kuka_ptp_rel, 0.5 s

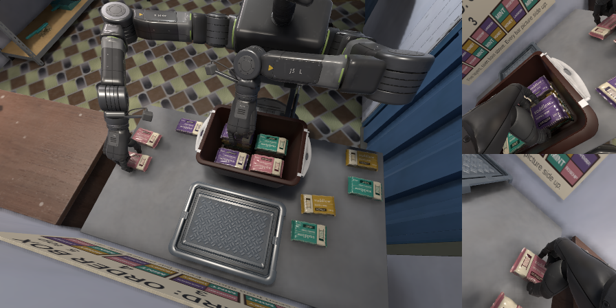R joints 139 68 -123 98 81 -52 33, 607 -384 23, 0 0 -100, 100 3 0, 36, tips 15 11 125, 15 81 126, 6 43 74, -10 40 66, -22 39 59. L joints 137 11 -95 108 89 -86 97, 453 -55 99, -14 0 -99, -99 0 14, 38, tips 14 -11 124, 15 -82 125, 7 -45 62, -10 -43 56, -22 -42 51. Torso joints 102. Base. Camera 782 39 666, -40 -15 -90, -27 96 -4

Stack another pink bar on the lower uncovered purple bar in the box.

R: PTP_REL {A1 2.67, A2 -0.52, A3 2.29, A4 -0.57, A5 2.65, A6 -4.44, A7 -1.51}
R: GRIP(19.5)
R: SET_thumb({thumb_x 2.0, thumb_y 19.3, thumb_z -4.5})
R: SET_index({index_x 2.9, index_y -24.7, index_z -5.0})
R: SET_middle({middle_x 0.0, middle_y 0.0, middle_z -4.7})
R: SET_ring({ring_x 0.1, ring_y -0.3, ring_z -4.9})
R: SET_little({little_x 1.3, little_y 0.0, little_z -4.3})
L: PTP_REL {A1 4.84, A2 4.94, A3 5.16, A4 -1.36, A5 6.02, A6 -5.19, A7 -6.40}
L: GRIP(38.5)
L: SET_thumb({thumb_x 1.3, thumb_y 1.2, thumb_z 0.0})
L: SET_index({index_x -0.2, index_y -1.8, index_z 0.0})
L: SET_middle({middle_x 0.0, middle_y 1.3, middle_z 6.8})
L: SET_ring({ring_x 0.2, ring_y 1.9, ring_z 4.3})
L: SET_little({little_x -0.7, little_y 0.3, little_z 3.1})
